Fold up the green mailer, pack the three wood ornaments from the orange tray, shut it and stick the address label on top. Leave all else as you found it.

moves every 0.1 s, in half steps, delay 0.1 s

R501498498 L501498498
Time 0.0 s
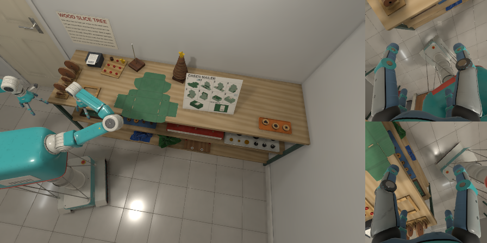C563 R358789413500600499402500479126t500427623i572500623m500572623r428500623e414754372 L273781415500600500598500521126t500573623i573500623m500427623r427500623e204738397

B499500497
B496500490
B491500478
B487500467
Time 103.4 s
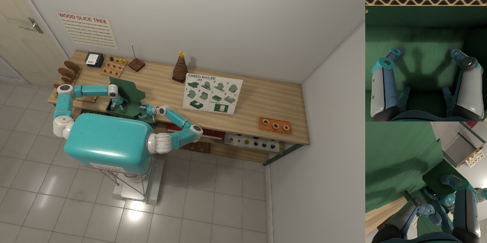C563 R435834436413545519456411510000t500523583i546500623m500528623r448500626e536803379 L391842452500600500415500447110t500561623i562500623m500438624r438500623e322775434

R460500511t500501501 Li499500501m500501500
R450498512i499500500
R446498512t500500501i498500500
R445500514
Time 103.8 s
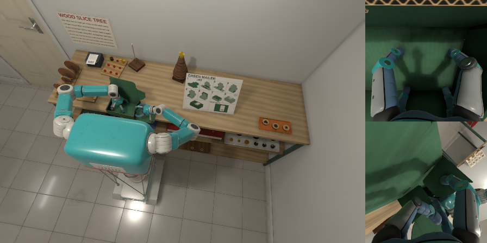C563 R426834438413545519456411510000t500524585i544500623m500528623r451500626e530805384 L391842452500600500415500447110t500561623i562500623m500438623r438500623e322775434

R445500514 Lm500501500
R447500515i501500500
R450500514i503500500
R460500511
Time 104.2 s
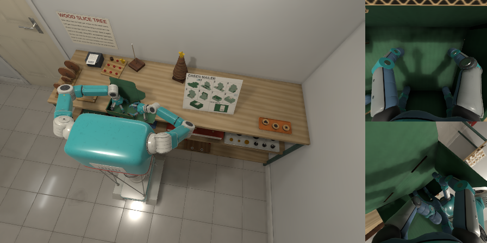C563 R413834441413545519456411510000t500524585i543500623m500528623r452500626e521807389 L391842452500600500415500447109t500561623i562500623m500439623r438500623e322775434

R474500507 Lt500499501r506500502
Ri503500500r502500500
R504500502r503500499 Lt500499500i499500500m500500499
R531498496r503500499
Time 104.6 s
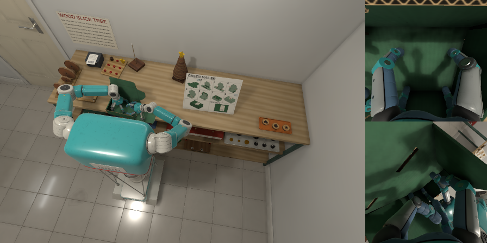C563 R411834441413545519456411510000t500523585i545500623m500528623r454500626e518807391 L391842452499600500415500447109t500561624i562500623m500438623r438500623e322775435

R558496490r503500499
R568494486r502500499 Li499500501
R569492485i501500500r502500499 Lm500500501
R571488481500500500500r502500499
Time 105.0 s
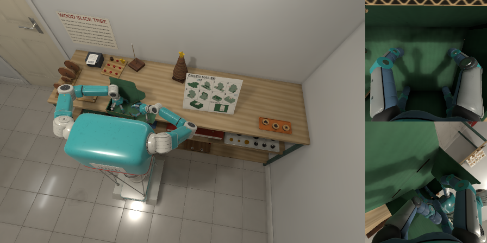C563 R427833437413546519456411510000t500524585i546500623m500528623r458500624e530804384 L391842452499600501415500447110t500561623i562500622m500438623r438500623e322775435

R573486473i499500500 Lr506500501
R570488462504504497500r501500500
R557496453506510492500 Lt500500501
R532508444508516489500 Li498500502
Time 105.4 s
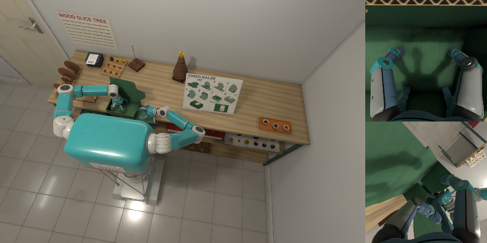C563 R441832428416548526452413510000t500524585i545500623m500528623r459500624e542800373 L391842452500600501415500447110t500562623i562500623m500439623r438500623e322775434

R510518439511520488500e504540416
R499520438512522486500e477568397 Lm500499500
R498524431514526482500e459576376 Lt500499500
R498528422518530478500e441572351
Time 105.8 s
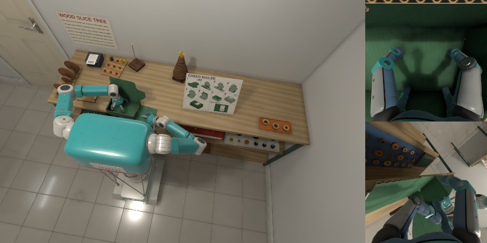C563 R441836416426553542446416511000t500523585i545500623m500528623r459500624e539812351 L391842452500600500415500447110t500562623i562500623m500439623r438500623e322776435

R498532415521534477500e422562327 Lr506500502
R498536415523536474500e403540312
R496544426523534469500e385516316 Lm500499500
R493560453522530462500
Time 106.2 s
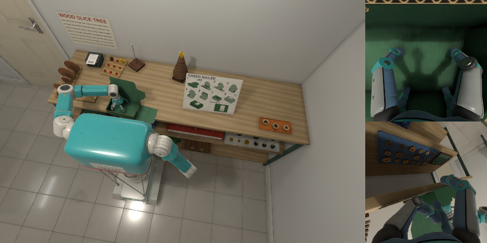C563 R442845398456555571432428514000t500524585i545500623m500528623r459500624e519821313 L391842452500600500415500447111t500562623i562500623m500438623r438500623e322776435

R491574484521528457500 L497532496
R489580503520526454500
R488572510518520457500
R492542507510510476500 Li497500501
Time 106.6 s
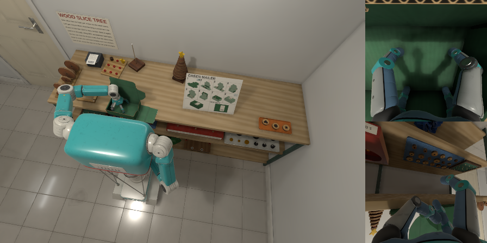C563 R441860399485554583417447519000t500523585i545500623m500528623r459500624e489820295 L391842452500600500415500447111t500562623i562500623m500438623r438500623e322776435

hold
Lt500498501
Li497500501
Ri512500500m500493502r485500500
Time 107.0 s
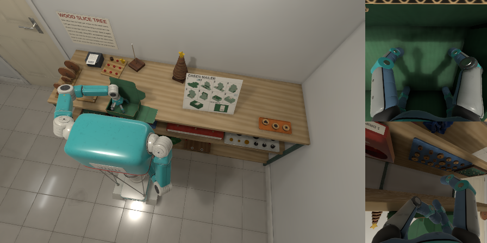C563 R440861399487553584416450519000t500524585i545500623m500528623r459500624e486820295 L391842452500600500415500447111t500562623i562500623m500438623r438500623e322776435

Ri508500501m500493501r487500500 Lm500501500
Ri507500501m500493501r488500500 Lt500498500
Ri505500501m500493501r492500500
Ri505500501m500493501
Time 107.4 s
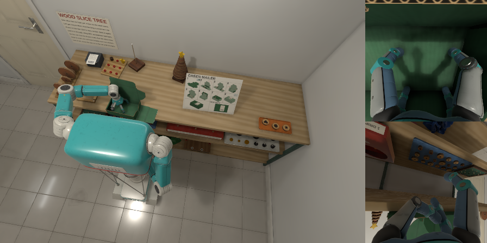C563 R440861399487553584416450519000t500523585i556500625m500520625r444500624e486820295 L391842452500600501415500447111t500562623i562500623m500438623r438500623e322776435

Ri505500500m500493500r495500500
Ri506500500m500491499r495500500
Ri506500500m500490498r495500500 Li496500502
Ri505500500m500492498r495500500
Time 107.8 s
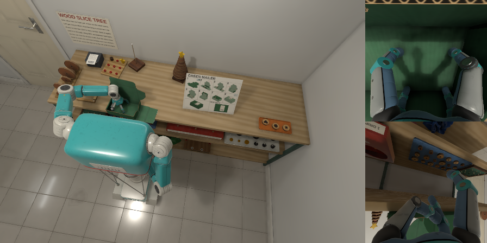C563 R440861399487553584416450519000t500523585i562500625m500514625r439500625e486820295 L391842452500600501415500447111t500562623i562500623m500438623r438500623e322776435

Ri505500500r495500500 Lt500497501
Ri505500500r495500500
Ri506500499r495500499
Ri506500499r495500499 Lr505500502
R502500510i504500499r495500499
R510502528
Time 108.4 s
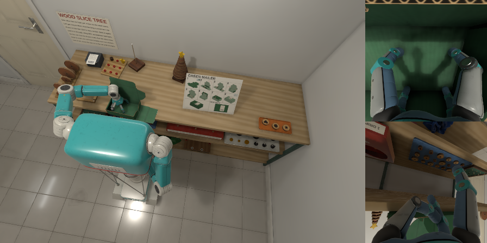C563 R441861399487553584416450519000t500522586i573500624m500513625r429500624e486820295 L391842452500600501415500447110t500562623i562500623m500438623r438500623e322776435

R515504544 Li495500502
R516504551
R516496547496498503500
R513474527492494511500
